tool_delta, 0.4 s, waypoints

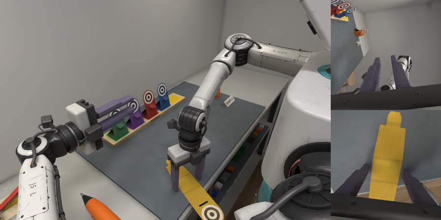R 70 591 478, 0 100 0, 87 0 49, 84. L -109 312 523, 64 -1 77, -1 -100 -1, 26. Base. Camera 1412, 0 53 84, 100 1 0

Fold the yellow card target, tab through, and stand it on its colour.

R500500503500500500479 L501499500500500500500 B500500500
